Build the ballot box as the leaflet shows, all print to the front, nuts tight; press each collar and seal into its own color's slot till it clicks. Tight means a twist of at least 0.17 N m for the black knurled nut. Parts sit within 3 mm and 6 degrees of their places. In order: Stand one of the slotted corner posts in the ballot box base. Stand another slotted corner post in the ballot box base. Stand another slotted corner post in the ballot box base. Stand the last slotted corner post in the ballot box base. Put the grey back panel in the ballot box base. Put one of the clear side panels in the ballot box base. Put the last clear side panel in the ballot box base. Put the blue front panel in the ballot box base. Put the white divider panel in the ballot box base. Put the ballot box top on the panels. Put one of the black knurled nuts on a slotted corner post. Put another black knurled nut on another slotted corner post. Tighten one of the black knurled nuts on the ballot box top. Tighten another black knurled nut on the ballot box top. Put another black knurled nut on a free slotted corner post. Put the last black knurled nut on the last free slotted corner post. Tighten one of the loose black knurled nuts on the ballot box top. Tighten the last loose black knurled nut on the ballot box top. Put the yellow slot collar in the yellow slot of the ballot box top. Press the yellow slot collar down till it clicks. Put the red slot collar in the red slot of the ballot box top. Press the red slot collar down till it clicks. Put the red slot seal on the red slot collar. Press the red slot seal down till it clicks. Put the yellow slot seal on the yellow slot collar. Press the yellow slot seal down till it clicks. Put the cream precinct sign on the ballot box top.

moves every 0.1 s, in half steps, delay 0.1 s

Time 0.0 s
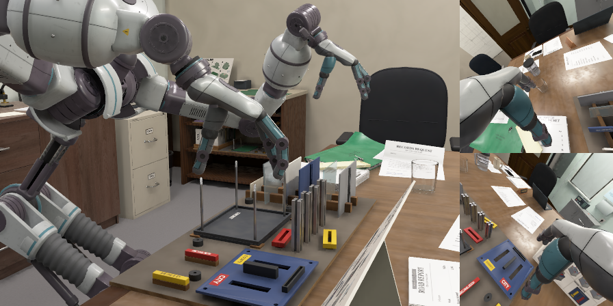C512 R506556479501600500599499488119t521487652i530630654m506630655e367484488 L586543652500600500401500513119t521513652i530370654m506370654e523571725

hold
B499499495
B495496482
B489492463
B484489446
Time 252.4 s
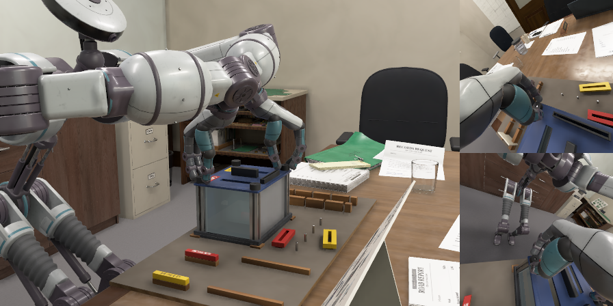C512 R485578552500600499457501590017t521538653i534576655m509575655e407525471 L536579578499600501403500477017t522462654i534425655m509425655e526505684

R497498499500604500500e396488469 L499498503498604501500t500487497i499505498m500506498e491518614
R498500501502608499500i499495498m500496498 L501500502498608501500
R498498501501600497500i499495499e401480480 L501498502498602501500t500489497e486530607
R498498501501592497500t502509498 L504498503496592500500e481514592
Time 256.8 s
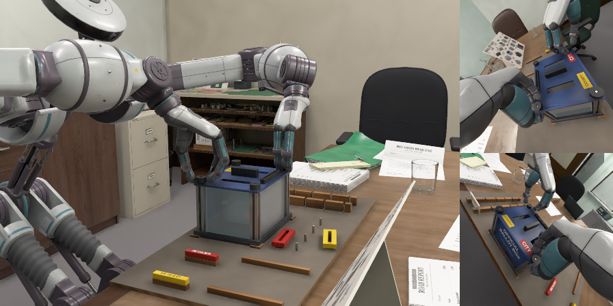C512 R485578552499600498599501515027t521534653i534581655m509582654e379513466 L536579578499600501506499600028t522466653i534418655m509419655e523520715

R502500499504428500500 L500500500497428499500
R501500497504430500500 L497500499497430499500
R501500497504430500500e501516497 L498500501499430498500
R502500499503428501500 L498500501499428498500e501478479
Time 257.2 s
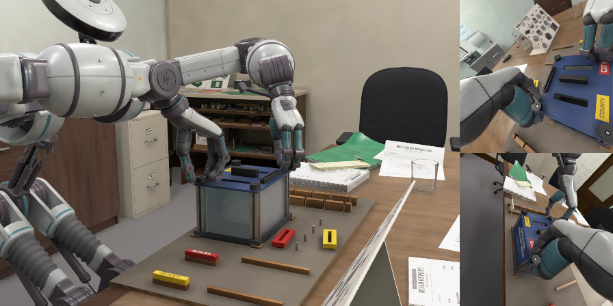C512 R485577552500600499583501555027t521534653i534581655m509582654e376516465 L536579579499600500463500593028t522466653i534418655m509419655e521515718

R503500501503426501500 L499500498501426497500
R502502499503420501500 L499502498502420499500
R504500498503414501500e562522508 L501500497501416497500e513474436
R502502499501408502500 L499500498501408497500
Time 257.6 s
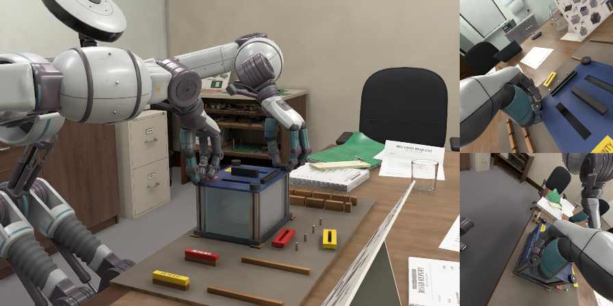C512 R485578552501600499536501593027t521534653i534581655m509582654e384522465 L536579578499600500416499555028t522466653i534418655m509419655e523510709

R501500502499402503500e595514520 L499500498502400499500e513466395
R501502502499394503500 L499502498502394499500
R503500501499392503500e612506534 L501500497504392498500e510480375
R503500501500406504500 L501500497505408497500
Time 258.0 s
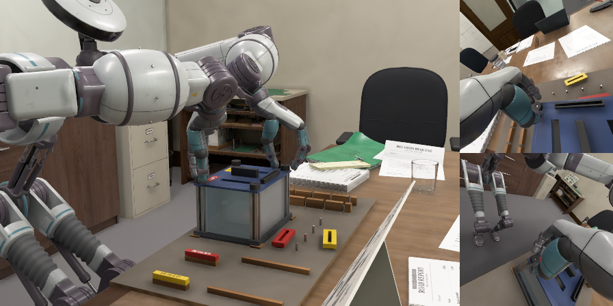C512 R485578552502600499466501594027t521534653i534581655m509582654e403525470 L536579578499600498401498487028t522466653i534418655m509419655e526506689

R503498501499446503500 L499498498505446497500
R501500502499480503500
hold
L498500501502500499500
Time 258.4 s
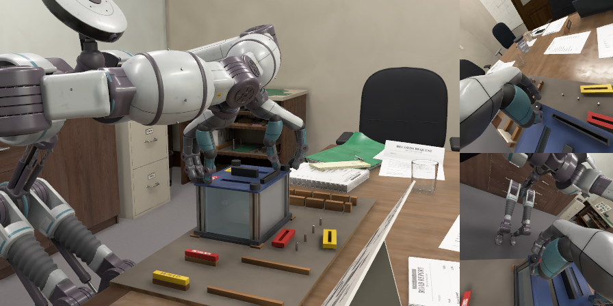C512 R485578552501600500445501583027t521534653i534581655m509582654e410525472 L536579578500600500407500464028t522466653i534418655m509419655e526505681

R500500500t500502500i500499500 Li500501500m500502500
R500502500500502500500t500505500i500495500m500496500 Lt500496500i500504500m500505500
R500500500t500508500i500492500m500492500 L500500500500502500500t500493500i500508500m500506500
R500500500500504500500t500505500i500494500m500490500 L500500500500504500500t500490500i500510500m500506499
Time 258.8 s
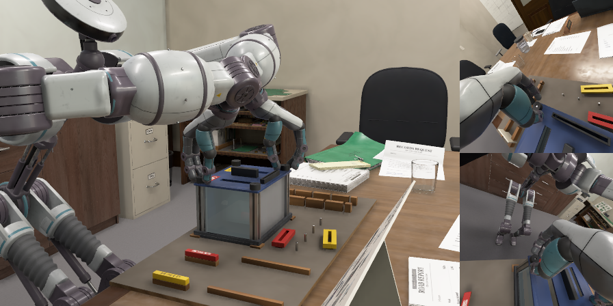C512 R485578552501600500445501584022t521537654i534579655m509580654e411525473 L536579578500600500407500464023t522465653i534420655m509422655e526505680

R500500500500504500500t500500499m500495500 L500500500500504500500t500492500i500505500m500501499e498492505
R500500500500504500500t501504499m500500499 L500500500500504500500t499500500i500501500m499502499
R500500500500506500500t501508498i499496499m500500499 L500500500500506500500t500497499i500501499m499504499
R500500500500536500500t501511498m500499499e468492489 L501500502500536500500t500494497i499503498m499506498
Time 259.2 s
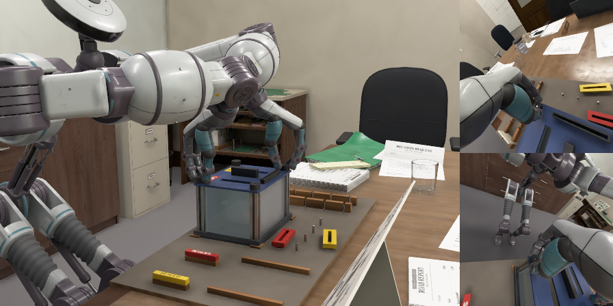C512 R485578552501600499448501585017t521538654i534576655m509576654e410525472 L536579578500600500406500467017t522462654i534426655m509423655e526504681

R500500500500576500500m500497499 L501500502500576500500t500494498i499503499
R497500499500602500500i499495498e397488468 L499498503500602500500t500493498e493516613
R496500502500608500500t502509498i499494498 L499500503498608501500t500492498
R499500503501602497500t503510497m500496498e400480478 L501498502498602501500t500492498i500503499e486526612
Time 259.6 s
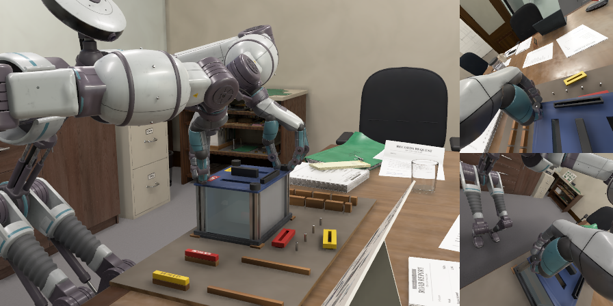C512 R485578552499600498507502600016t519539653i534575655m509576654e393523467 L536579578500600502404499527016t522461653i533426655m509424655e525507699

R499500503501596497500t503511497 L502498504496596502500t499492498i500504499e482518594
R498498501503588496500m500497499 L501498502496590502500e482510576
R498500501503582496500 L501498502496582502500
R499500503501576497500 L503498501496576502500
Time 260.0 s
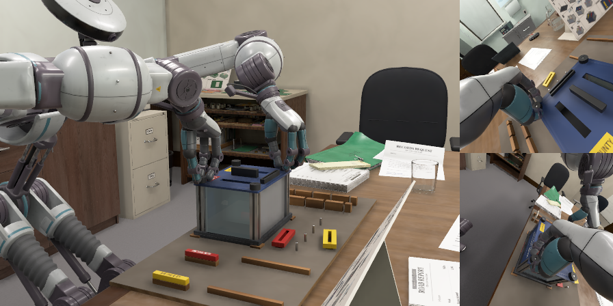C512 R485578552499600499564501577016t520539653i534575655m509575654e379518465 L536579578500600502439499579015t522461653i534427655m509424655e522510714

R499500503499572498500 L504500503496572502500e495524527
R500498504499570498500 L503498501496570502500
R500498504499570498500e504512498 L503498501498570501500
R502500504499570498500t505511497 L504500500499570503500
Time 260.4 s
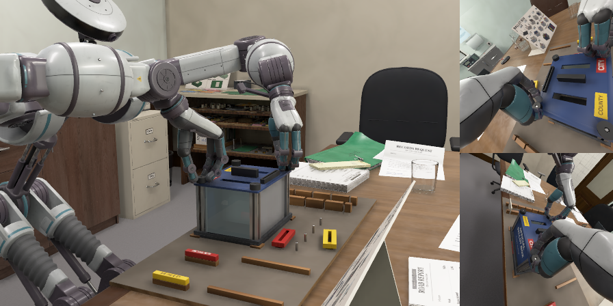C512 R485578552499600500593501537015t519539653i534575655m509575654e376516465 L536579579501600500484500599015t522461653i534427655m509424655e522515717

R501500502499572498500 L504500498499572503500e516558479
R502500504499574498500 L504498500499574503500
R502500504498580501500 L504500500499580503500
R502500504498588501500e592464524 L504500498501588502500e522534431
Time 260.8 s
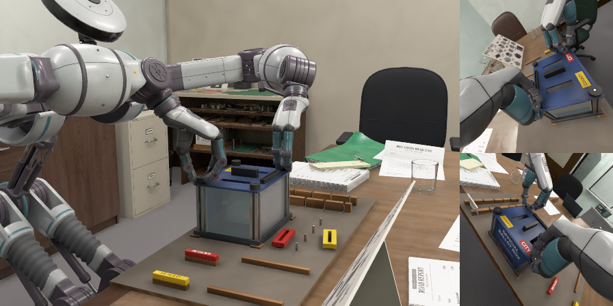C512 R485578552500600501600500493015t520539653i534575655m509575654e380516465 L536579579500600500528500596015t522461653i534426655m509424655e524523714

R502500504498596501500 L504500498501596502500
R502500504496604500500e630454547 L504498498501604502500e521524398
R504500503496608502500 L503500496501608502500e519516386
R504500503495608503500e634460563 L503500496503610501500
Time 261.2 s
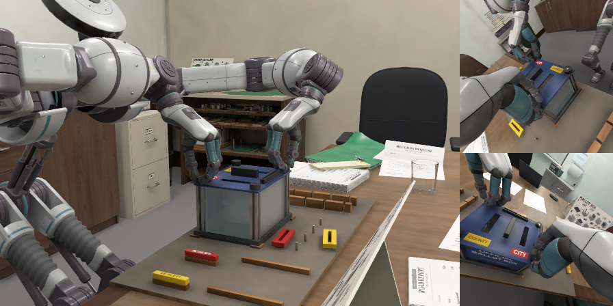C512 R485578552501600503566502425015t520540653i534575655m509576654e406508474 L536579579500600498587501549015t522461653i534426655m509424655e529531694

R503498501495596503500e608446565 L500498496504596498500
R503498501495558503500e563448547 L500498496504558498500
R503498501496522502500 L501498497503522501500t497492498
L499498498503504501500
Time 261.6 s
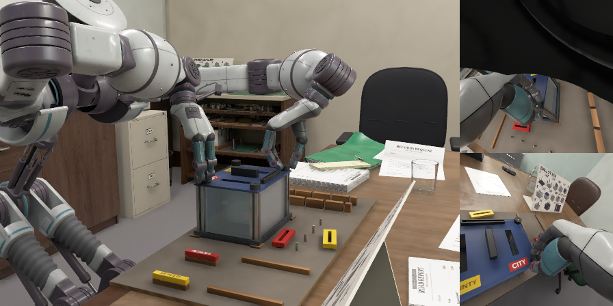C512 R485578553501600502527501404015t521540653i534575655m509576654e419500482 L537579579499600499600501506015t522461653i534426655m509424655e530531680

Rt504510498m500495498
Rt504509498 Lt498492498m500504499
Rt502504499i500498499m500498499 Lt499497499i499501499m500502499
R502500499498498501500t500500499i500501500m500501500 L501498497500498500500t501500500i500499500m500500499
R502500499500496500500t500499500 L501500497500496500500t500501500m500499500
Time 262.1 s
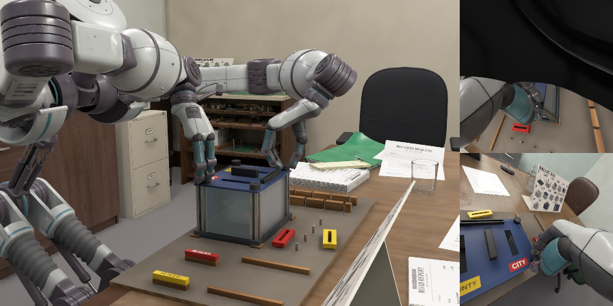C512 R485578553501600502527501404016t521539653i534575655m509576654e420500483 L537579579499600500600501506016t522462653i534426654m509424655e530531680

R500498500500496500500i500501500m500501500 Li500499500m500499500
R500500500500496500500t501500500i500501500m500501500 L499500498500496500500t499501500i500499500m500499500
R500500500t500499500i500502500m500502500 Lt499502500i500498500m500498500
R500500500500496500500t500496500i500506500m500505500 L500500500500496500500t499505500i500495500m500496500
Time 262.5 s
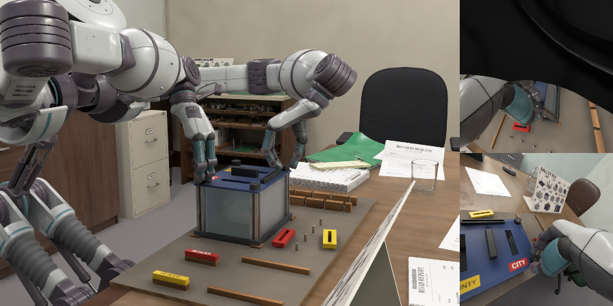C512 R485578553501600501529501404019t521538653i534576655m509578654e419500482 L536579578499600500600501509019t522463653i534424655m509423654e530531680

R500500500500494500500t501495500m500505500 L500500500500496500500t499505500i500496500m500496500
R500500500500468500500t501497500m500503500 L501500502500468500500t500502500i500496500
R500500500500428500500e430512461 L501500502500428500500t500499500e497498575
R497500499500402500500t500501500 L499498503499400498500
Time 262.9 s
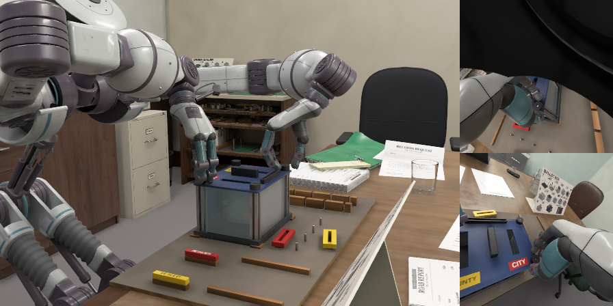C512 R485578553501600501538501407028t521533653i534582655m509582655e417501481 L537579578499600500599501517028t522467653i534420655m509419655e530531682

R496498500502392499500e372536440 L496496502499392498500e486484616
R497500499502394499500 L496498502498394501500
R498498496504400498500e378544455 L500500500496400502500e480472599
R500500496504408498500 L500500500496408500500
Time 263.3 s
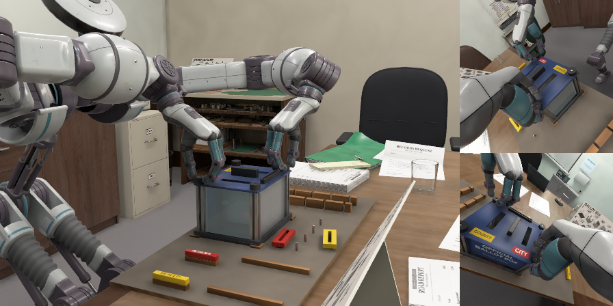C512 R485578553499600499592501462028t521534653i534582655m509582655e390509469 L536579578500600502556499583027t522466653i534419655m509418655e526527707

R501498497504416498500e412532476 L498498501496416500500
R499500498504422498500 L498498501496422500500e480456550
R502498499504426498500 L498500501497426499500
R501500497504428500500 L500500500497428499500
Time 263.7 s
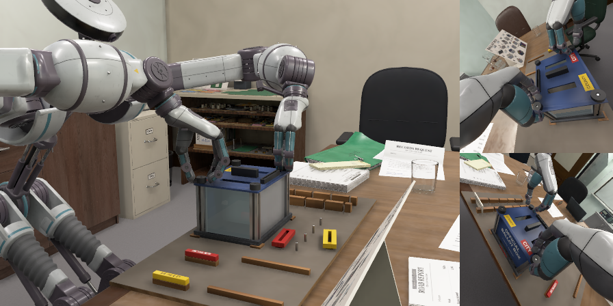C512 R485578552499600499599501513027t521534653i534582655m509582655e379513466 L536579578499600501508499600027t522466653i534419655m509418655e523521715

R501500497504430500500 L500500500499430498500
R501500497503430501500e504518498 L500500500499430498500
R502500499502428499500 L497500499499428498500e501482488
R502500499503426501500 L497500499499426498500
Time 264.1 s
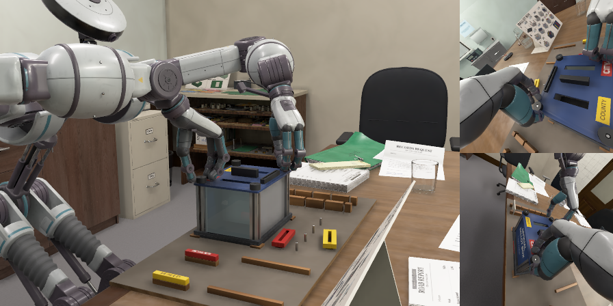C512 R485577552500600499577501563027t521534653i534582655m509582655e377517465 L536579578499600500454499589027t522466653i534419655m509418655e521512716

R502502499503422501500 L499500498501422497500
R502502499501416502500e561520506 L501500497501416497500e512472438
R502502499501410502500 L499500498501410497500
R502500499501402502500e591514518 L499500498501402497500e513464400
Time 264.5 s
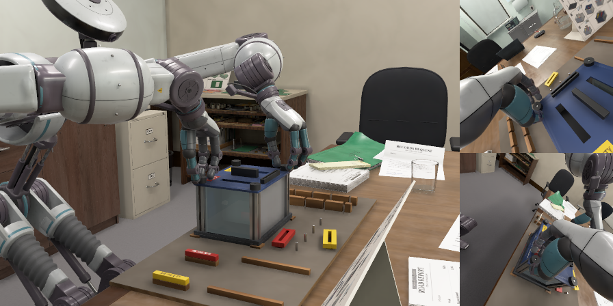C512 R485578552501600499539501592027t521534653i534582655m509582655e384521465 L536579578499600500418499558027t522466653i534419655m509418655e523510710

R503502501501396502500 L499502498504396498500
R503500501499392503500e612508534 L501500497504392498500e510476375
R503502501499400503500 L499500498504400498500
R501500502499436503500e569496526 L499498498504438498500
